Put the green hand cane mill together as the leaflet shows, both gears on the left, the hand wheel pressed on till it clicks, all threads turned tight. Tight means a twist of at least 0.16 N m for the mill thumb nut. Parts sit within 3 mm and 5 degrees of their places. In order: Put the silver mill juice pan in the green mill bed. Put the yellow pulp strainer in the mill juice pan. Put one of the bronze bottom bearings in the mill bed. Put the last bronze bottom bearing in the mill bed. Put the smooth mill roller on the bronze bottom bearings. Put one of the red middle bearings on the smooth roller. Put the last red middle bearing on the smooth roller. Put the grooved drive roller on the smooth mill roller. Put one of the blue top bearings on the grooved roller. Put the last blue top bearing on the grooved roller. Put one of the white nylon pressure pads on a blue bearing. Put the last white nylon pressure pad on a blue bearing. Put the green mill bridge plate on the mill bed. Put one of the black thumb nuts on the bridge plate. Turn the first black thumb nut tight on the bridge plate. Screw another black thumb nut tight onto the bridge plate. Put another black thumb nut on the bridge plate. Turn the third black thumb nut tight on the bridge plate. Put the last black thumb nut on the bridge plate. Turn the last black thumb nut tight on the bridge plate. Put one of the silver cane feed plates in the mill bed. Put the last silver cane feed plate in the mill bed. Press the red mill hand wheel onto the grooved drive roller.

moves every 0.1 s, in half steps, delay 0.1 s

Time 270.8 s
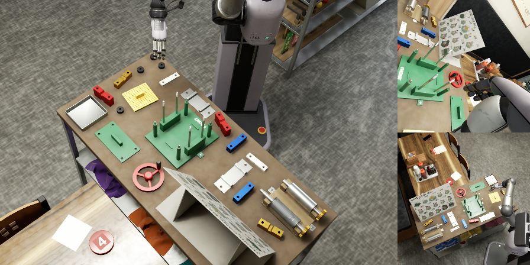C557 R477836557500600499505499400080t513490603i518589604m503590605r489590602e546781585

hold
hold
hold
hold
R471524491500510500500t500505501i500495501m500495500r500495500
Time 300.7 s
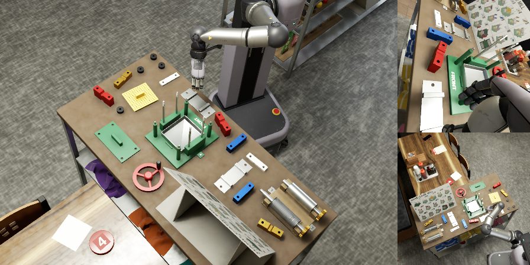C557 R516882557504599514496514401043t513511604i518567605m503568605r490568602e582815560

hold
hold
B496496503
B488490508
B480483513
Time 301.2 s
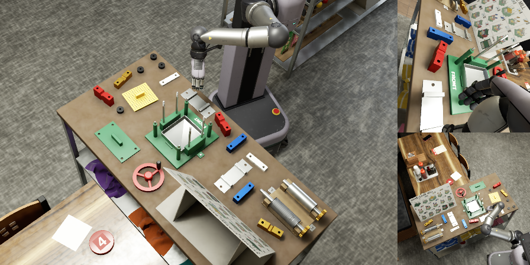C557 R516882556503599514497514401043t513511604i518567605m503568605r490568602e580815561

B473476518
B466470523
B461465528
B457461531
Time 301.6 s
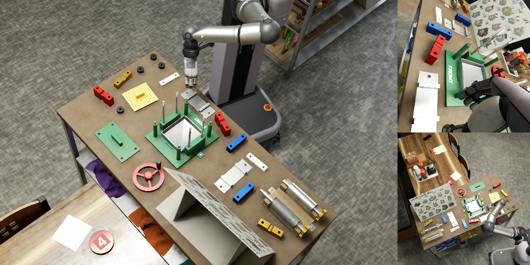C557 R504882559503599514504514401043t513511604i518567605m503568605r490568602e569815567

B454458532
B451456533
B451455534
B452456534
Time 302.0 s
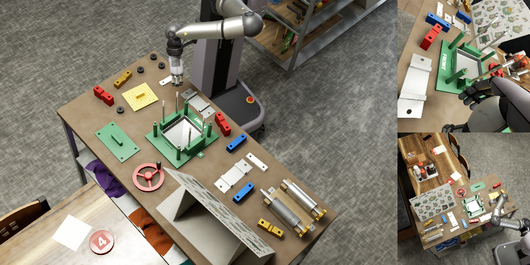C557 R490882560502599515513514402043t513511604i518567605m503568605r490568602e552815575

B455459532
B458462530
B462466526
B468472522
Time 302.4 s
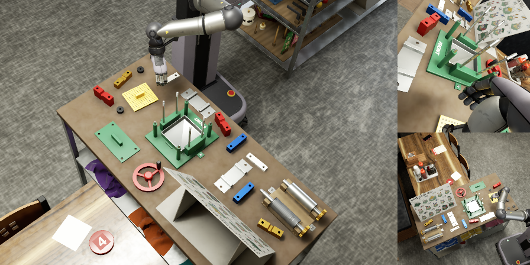C557 R475882560500599515522514404043t513511604i518567605m503568605r490568602e536815581

B475478517
B482484512
B490491507
hold
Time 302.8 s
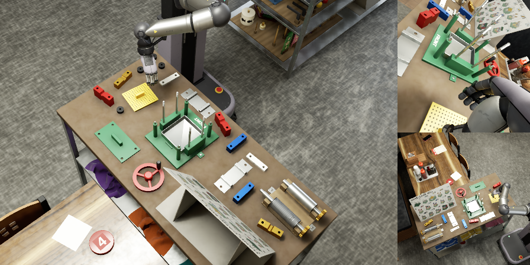C557 R467882560500599514527514405043t513511604i518567605m503568605r490568602e529815583

hold
hold
hold
hold
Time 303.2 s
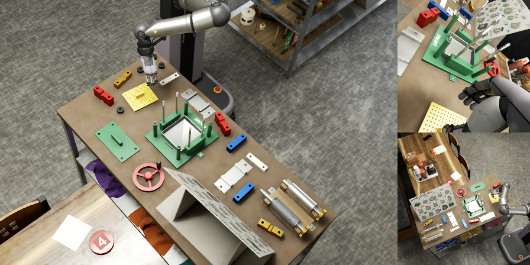C557 R468882559499599515527514405043t513511604i518567605m503568605r490568602e529815583

hold
hold
R488512498500490503500
R474526494502482507500
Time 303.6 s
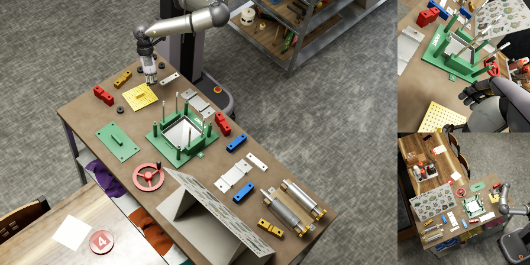C557 R467882559499599515528514405043t513511604i518567605m503568605r490568602e528815582

R459538489502472510500
R452542488502468513500
R454546490501466511500
R460550492500466513500
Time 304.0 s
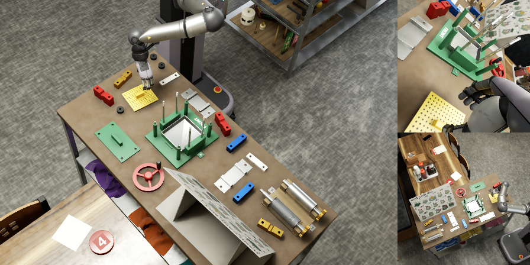C557 R459890557490598515544518412043t513511604i518567605m503568605r490568602e520820577

R471554494499472510500
R483552499501480508500
R494536500
hold
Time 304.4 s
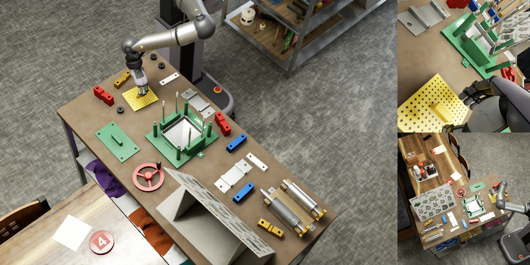C557 R455898556483598514554521419043t513511604i518567605m503568605r490568602e515825574

R500502503499498502500
R500498503
hold
R502502501
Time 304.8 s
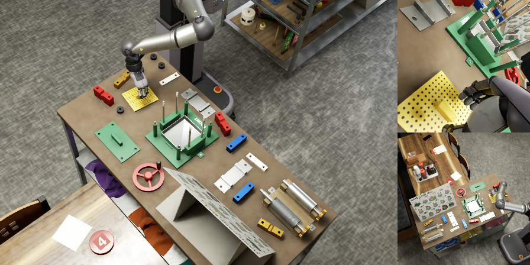C557 R454899556482598513555521419043t513511604i518567605m503568605r490568602e515825573

R502514501
R500530503
R500538503
R502538501
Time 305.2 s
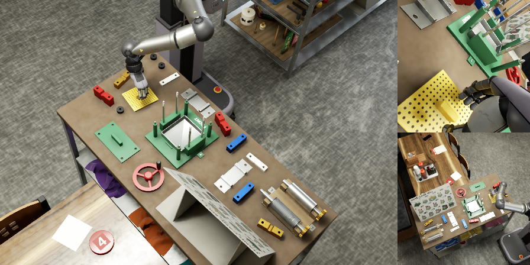C557 R454903556482598513555521419043t513511604i518567605m503568605r490568602e514827573

R502524501
hold
hold
hold
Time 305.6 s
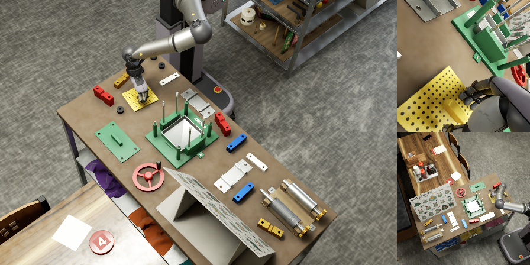C557 R455907556482598513555521419043t513511604i518567605m503568605r490568602e513828572

Rt500507500i500494500m500494500
Rt499511501i501496501m499496502
Rt499511500i502491499m500492498
Rt500511500i501491499m500492498
Rt501510499i500492498m500492497
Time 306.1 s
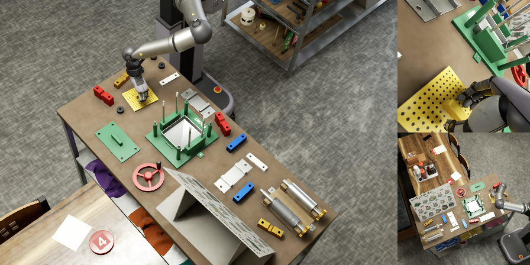C557 R455907556482598513555521419023t512523605i519558605m503559604r490568602e513828572

Ri499492498m500492498
Ri499492498m500493498
Ri499493498m501493498
Ri500492497m501493497
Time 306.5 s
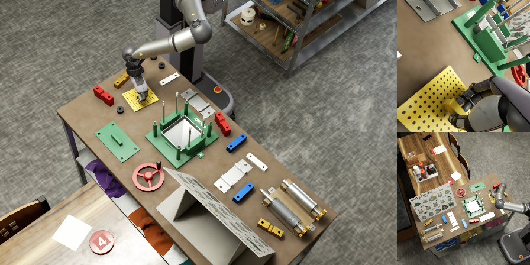C557 R455907556482598513555521419010t513528605i518550603m503551602r490568602e513828572

Rt500504499i500492497m501493497
Rt500508498i500492497m500493496
Rt501512497i499492497m500493496
Rt501515496
